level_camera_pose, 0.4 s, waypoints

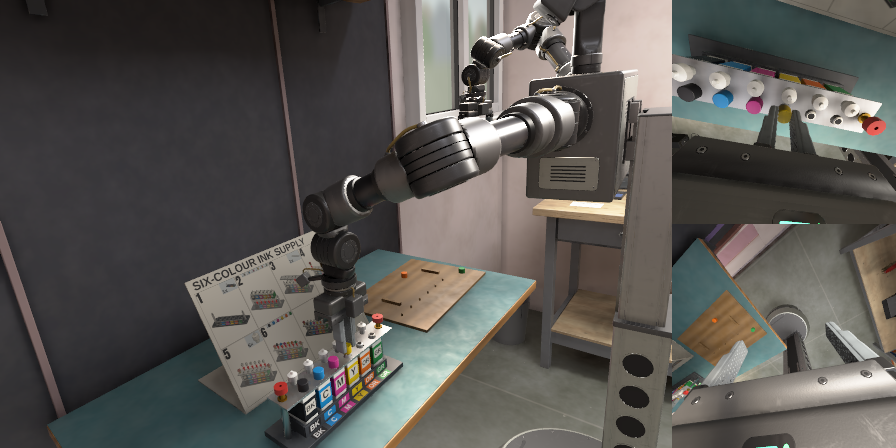R 481 175 1513, 0 100 0, 89 0 46, 110. L -27 479 755, 0 100 0, 67 0 74, 17. Base. Camera 606, -3 28 96, 100 10 0
R620544628500600500589500546110 L493620439500600500567500574017 B500500500

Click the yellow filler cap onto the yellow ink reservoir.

L493622439500600500567500574009
